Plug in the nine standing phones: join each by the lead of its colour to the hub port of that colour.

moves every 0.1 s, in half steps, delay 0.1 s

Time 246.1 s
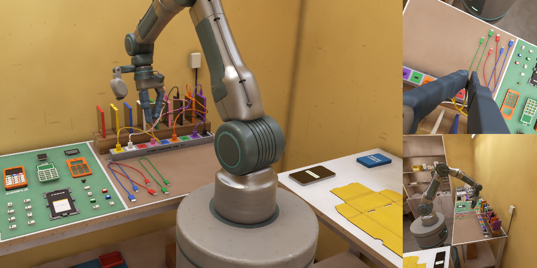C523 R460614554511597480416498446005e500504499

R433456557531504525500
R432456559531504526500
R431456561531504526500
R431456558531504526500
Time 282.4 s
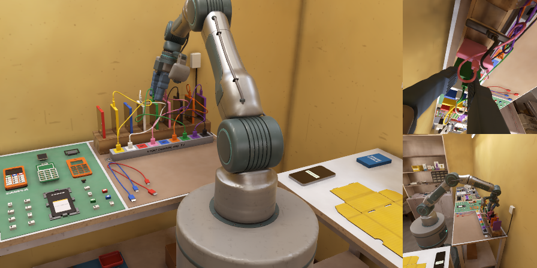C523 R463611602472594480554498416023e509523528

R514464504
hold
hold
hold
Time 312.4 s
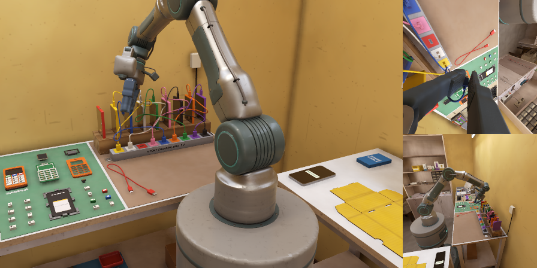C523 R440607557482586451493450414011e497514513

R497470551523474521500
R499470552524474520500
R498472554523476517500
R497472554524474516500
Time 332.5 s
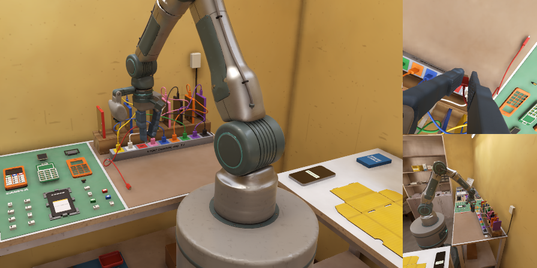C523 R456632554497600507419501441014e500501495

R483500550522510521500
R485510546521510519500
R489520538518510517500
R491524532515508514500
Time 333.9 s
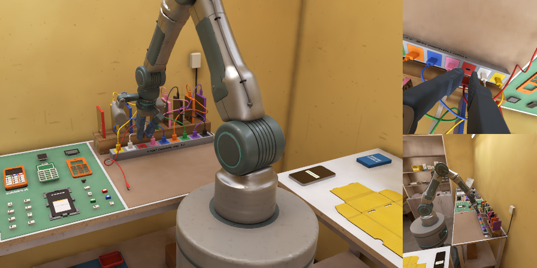C523 R451637568481595527413497451014e500504499

R498516492494502506500
R498520495
R502516496
R502510496
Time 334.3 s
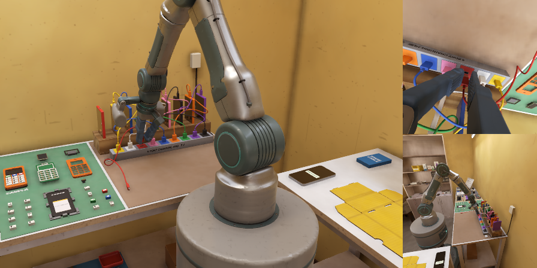C523 R451641567479595524413493451014e499506502

R502508496
R501508498
R501508498
hold
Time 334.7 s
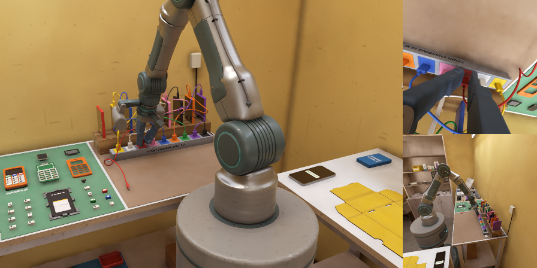C523 R451643567479595525413493452014e498507503

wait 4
R501508498
R501512498
R501518498
R501524498
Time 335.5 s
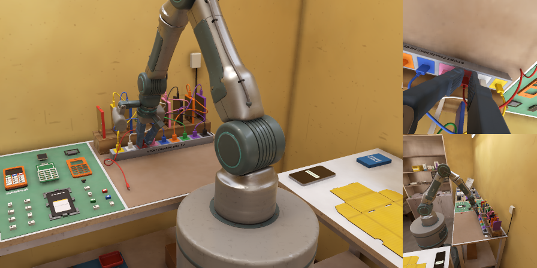C523 R451644567479594525413494452014e497507503

R501524498
hold
R502508496
R502500496
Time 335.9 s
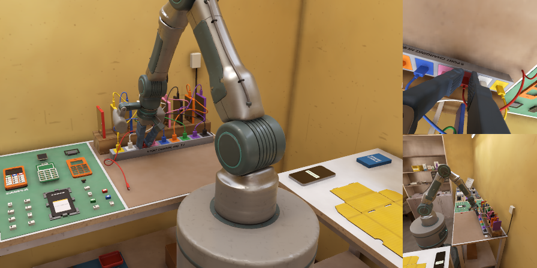C523 R451645567478594526413493451014e497508504

R502498496
hold
hold
hold
hold
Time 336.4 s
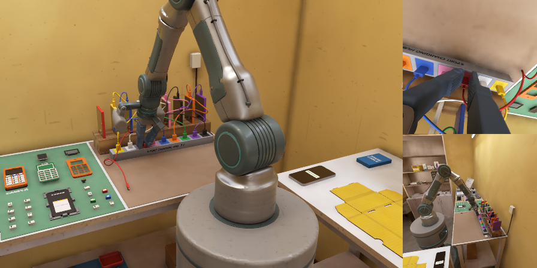C523 R451645567479595525413493452014e497507504

hold
R501498498500500500510
R501498498500500500507
hold
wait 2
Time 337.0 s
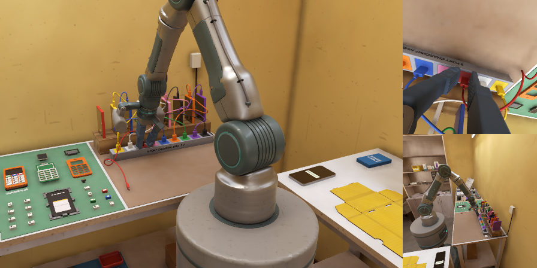C523 R451645567479595525413493452021e497508504

hold
R505492491
R509484480
R514474469
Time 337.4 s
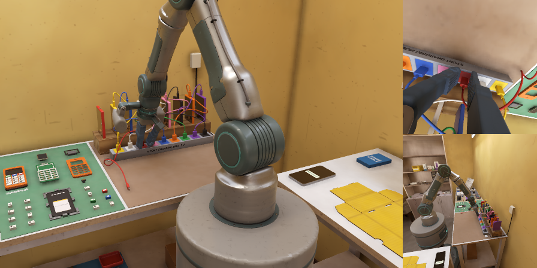C523 R452644565479595525413493452021e498506502

R517472464
R516476470
hold
R505496496
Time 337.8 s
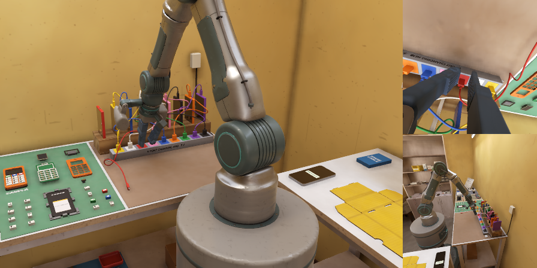C523 R454640560479595525413493452021e501502497

hold
hold
R500496491496500500503
R501496482492500498500
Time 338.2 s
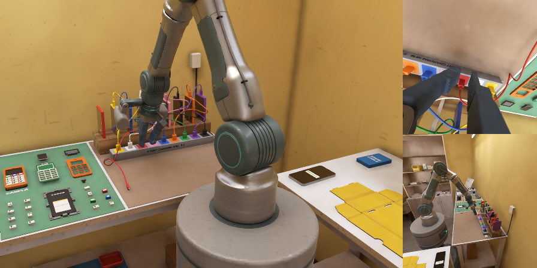C523 R454640559479595524413493452021e501503497

R500496470487500495500
R499496459480500494500
R497496451475500491500
R497494446472502490500
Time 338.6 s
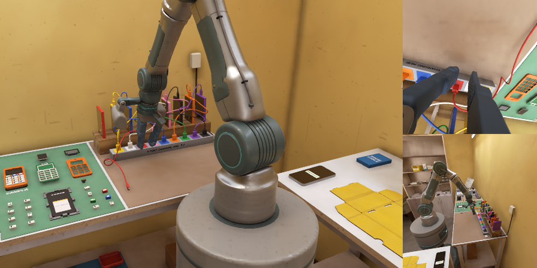C523 R453640552483598512412491453024e500502496

R497494446472502490500
R499496445469502491500
R500496444469500491500
R500496444468500488500
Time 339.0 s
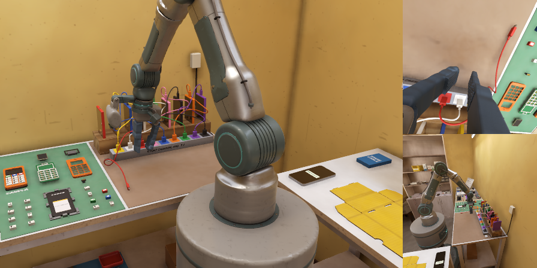C523 R453639541490599491411488456024e498504497

R497494445468500488500
R497494445468500488500
R499494445468498488500
R499492445466498487500
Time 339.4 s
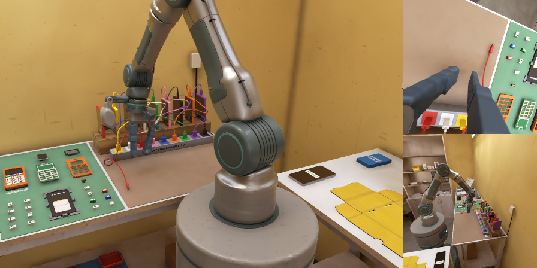C523 R452638530499595470410486458024e494507500

R500492444464498486500
R500492444465498484500
R500492445465498484500
R498492444466498484500
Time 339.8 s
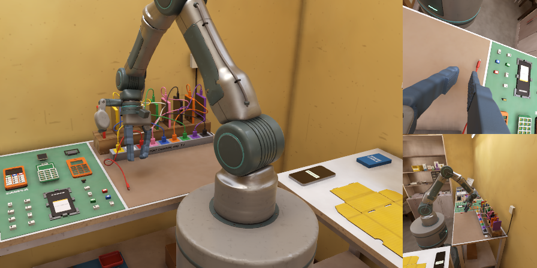C523 R451637519509585448409486461024e488512504

R500492445464496483500
R499494447464496482500
R499498453464496482500
R501504462464498482500
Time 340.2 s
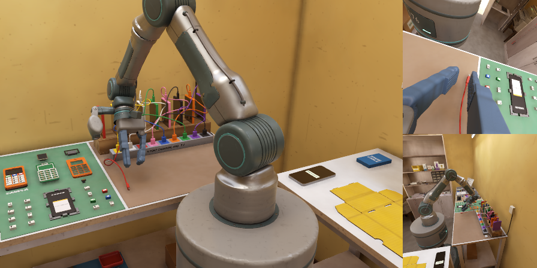C523 R450636509520568430409488461024e480521509

R502514469466498482500
R503520476468500483500
R503522480472500485500
R503520483473500486500
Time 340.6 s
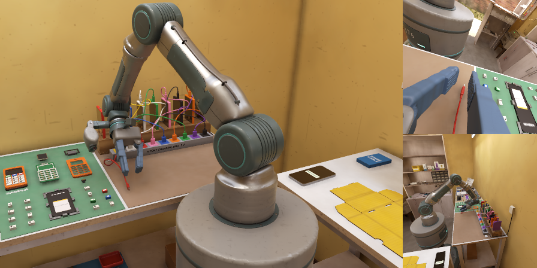C523 R450640504528548417408490463024e473534516

R501514487480498490500
R501508491488500493500
R502502494495500497500
hold
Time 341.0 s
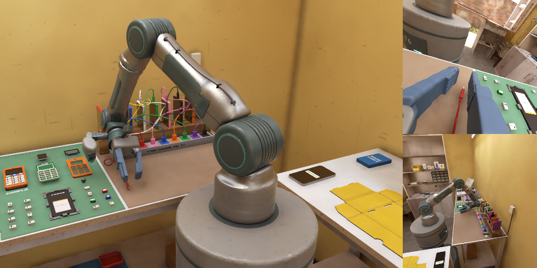C523 R450642503531537413407492464024e469541519

hold
hold
R495512511502502497489
R490526520504504491500
R491532518502504492500
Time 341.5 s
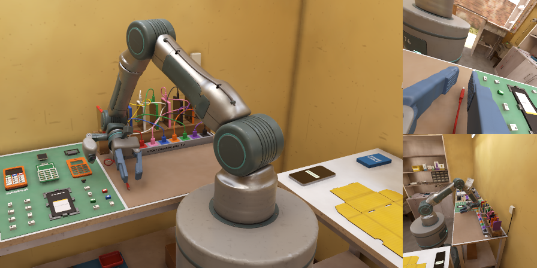C523 R449644504531538413407494464022e468545520

R497526505
R501518498
R502512496
hold
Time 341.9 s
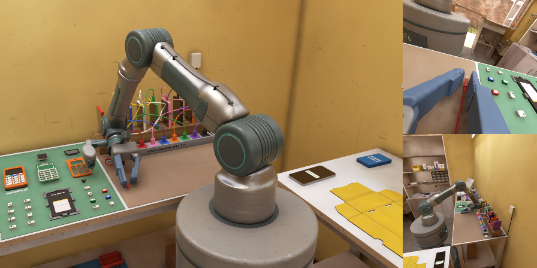C523 R448649506531537412406496465013e467549522

hold
hold
R503498499500500500487
hold
hold
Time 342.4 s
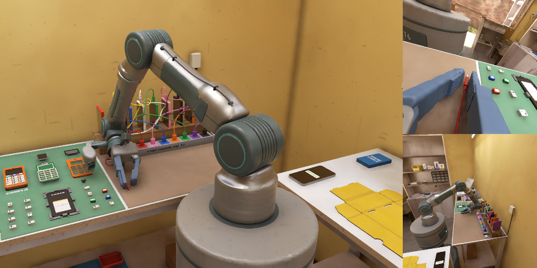C523 R448650506531537412406496465012e467549522

hold
hold
hold
hold
hold
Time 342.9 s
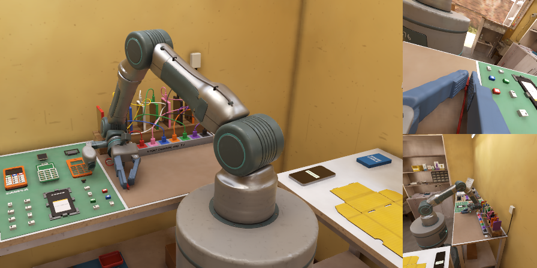C523 R449650506531537412406496465005e467549522

R501492498
R501484498502500501500
R499470502505500503500
R496460509511500505500
R490452522517500510500
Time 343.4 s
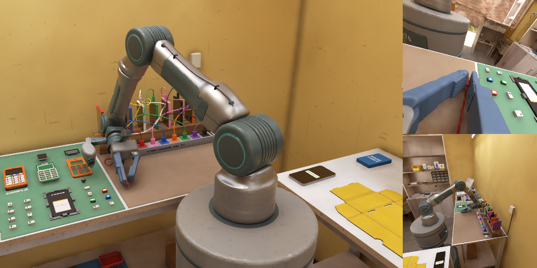C523 R448645507530541414406496465005e469544520

R485452533526500515500
R479454543533498518500
R475454546535498519500
R474454547537498520500
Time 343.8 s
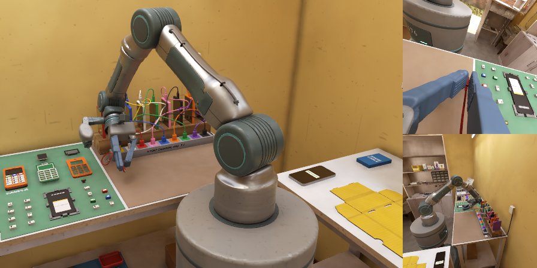C523 R444636515525561425407493463005e475530514

R476452546537500521500
R476452546536500518500
R475452548535500518500
R472452549536498518500
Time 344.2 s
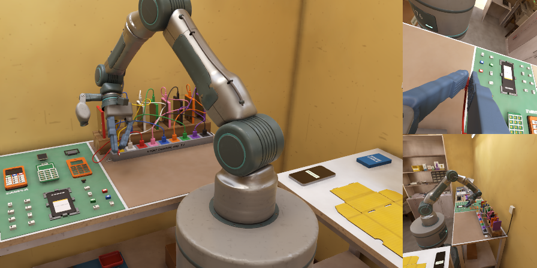C523 R438627524515580442408490461005e481518507

R475450548533498519500
R475450548533498519500
R475452552533500520500
R471452557535500519500
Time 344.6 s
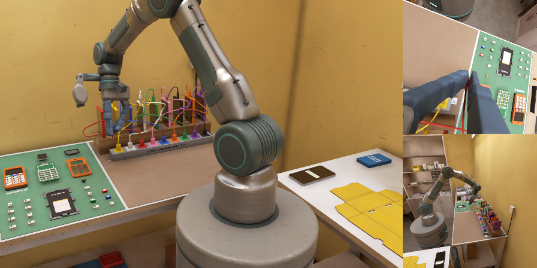C523 R432618535504593462410487458005e487510500

R469452565535502519500
R468452572537502520500
R468454576537502520500
R467452580536502521500
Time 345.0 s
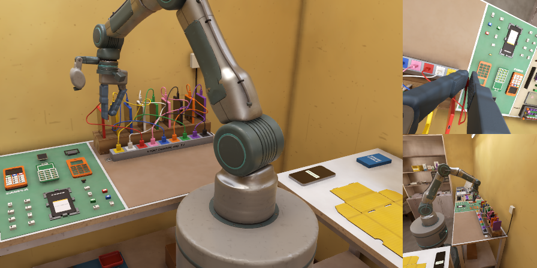C523 R426609549491599486412486455005e492506496

R465452579534502520500
R467456575534500518500
R469466572531500514500
R473482565528500512500
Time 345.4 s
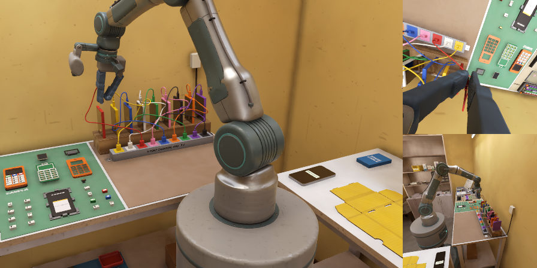C523 R419601565480598508413486452005e493504495

R478502556521500511500
R484518544514500507500
R488526536512500504500
R491522525508500502500
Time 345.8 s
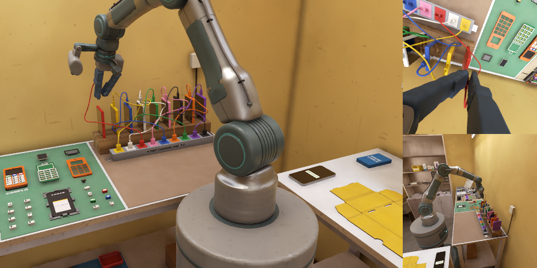C523 R414603575475595519414487451005e491507498

R495514513506500501500
R499504506
hold
hold
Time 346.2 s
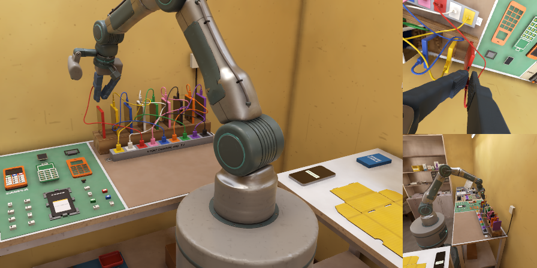C523 R413606578474594522414488450005e490508499

hold
R506502494504502500500
R506508489508502498500
R507512488511502497500
R504512488511502497500
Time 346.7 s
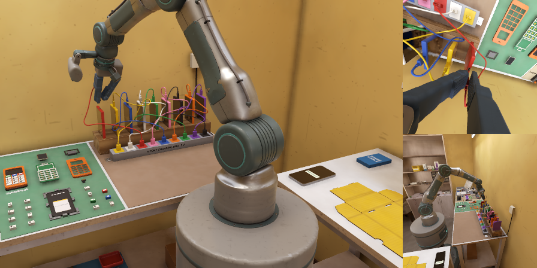C523 R414607577476594525413491451005e490507497

R504512493
R503512495
R504512497
R503510499
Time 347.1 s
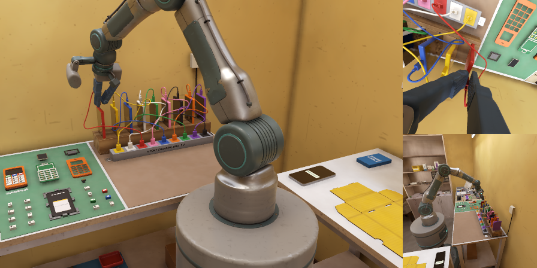C523 R414610576477593529413494451005e489507497

R503506499
R503504499
hold
R502502496
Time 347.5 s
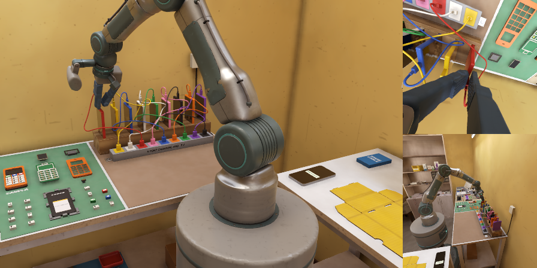C523 R414612576477593530413493451005e489507497

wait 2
R504506497
R504510497
R504514497
R502520496
R501520498
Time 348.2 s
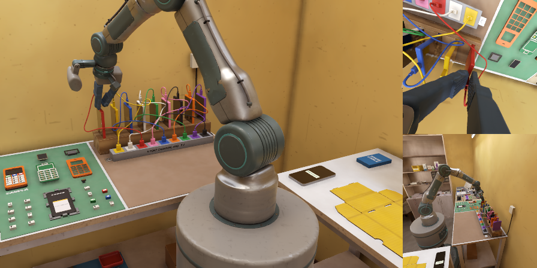C523 R414612576476592530413493451005e489508497

hold
R504510497
R504502497
R504500497
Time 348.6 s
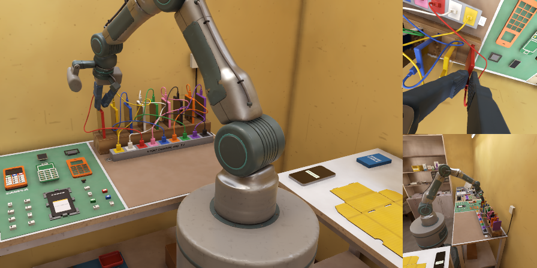C523 R414612576476592530413493451005e489508497

R502498496
hold
hold
R504500497500500500518
hold
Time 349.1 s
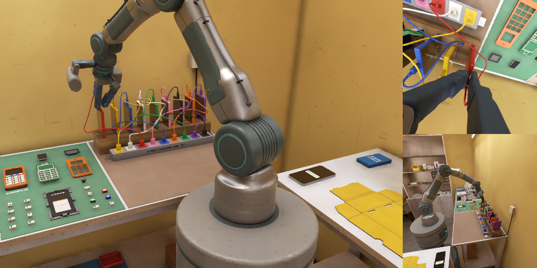C523 R414612576477593529413494451005e489508497

hold
hold
hold
hold
R503492495
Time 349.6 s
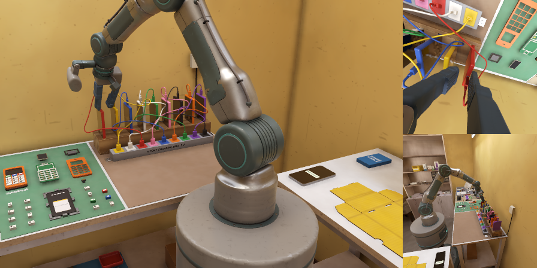C523 R414612576477593529413494451024e489508497

R503478490
R505464487
R508456484
R509466487
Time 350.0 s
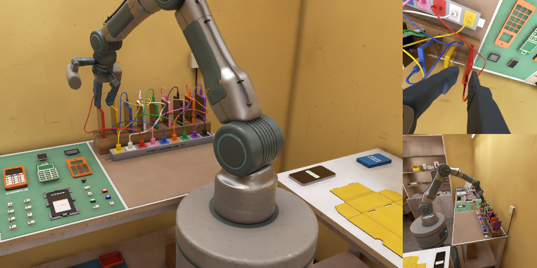C523 R415608574477593529413494451024e491505494

R505480491
hold
R501498498
hold
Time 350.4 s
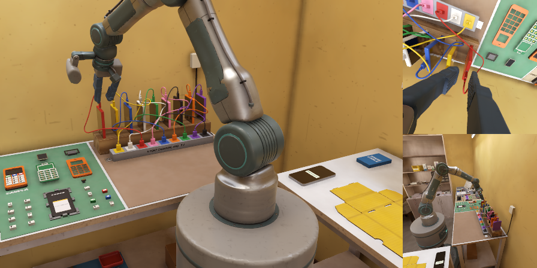C523 R415605573477593529413494451024e492504493

R503498499500500500492
R498504504496502498500
R496510507492502498500
R494516511488502496500
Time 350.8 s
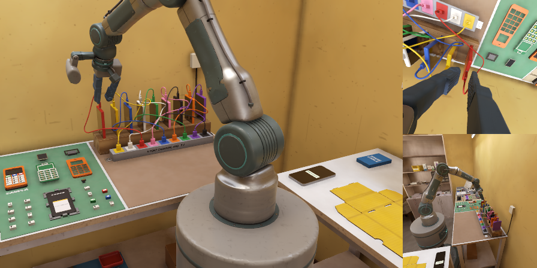C523 R415606574478594527412493452016e490506495

R496516512488504496500
R498520512488504496500
R498520513490502497500
R500512509494502499500
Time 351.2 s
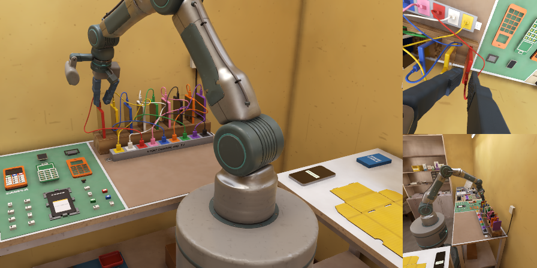C523 R413611577481596520411492455016e487511501

hold
hold
hold
hold
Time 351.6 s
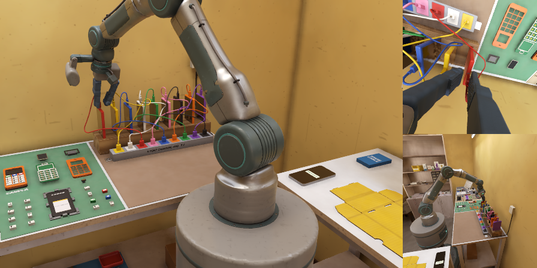C523 R413611577481596519411491455016e486512502

R501498498500500500484
hold
hold
hold
R504496497
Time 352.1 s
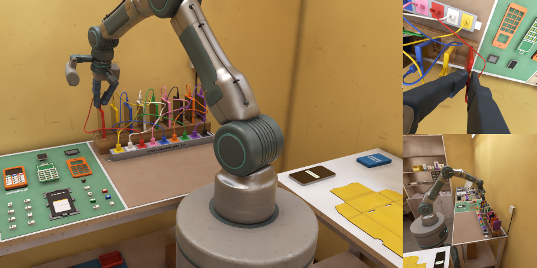C523 R413612577481596519411491455005e486512502

hold
R504498497
R503504499
R503510499498500499500
R503516499
R503518499
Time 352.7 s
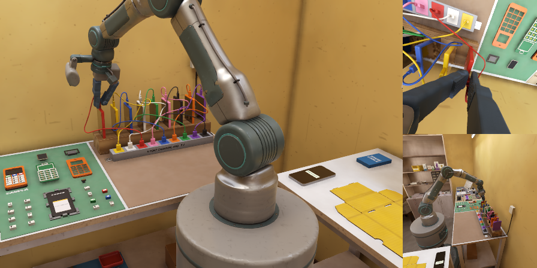C523 R413612577481596518411491455005e486512502

R503520499
R501512498
R504500497
R503494499
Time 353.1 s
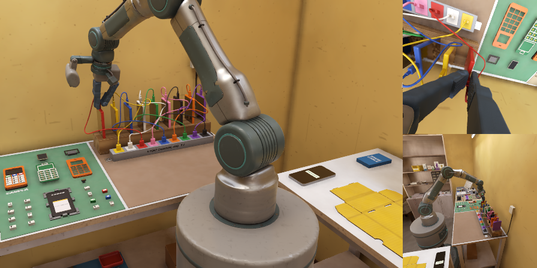C523 R413612577481597518411491455005e486512502

hold
hold
hold
hold
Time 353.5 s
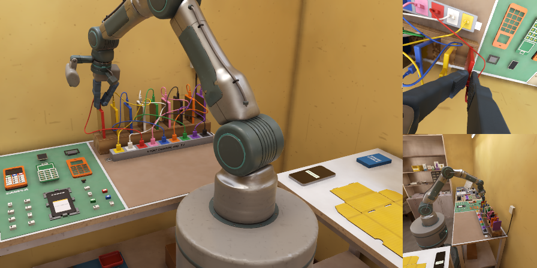C523 R413612577482597518411491455005e486512502

hold
R502494496
hold
R502494496
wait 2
R503494499500500500518
hold
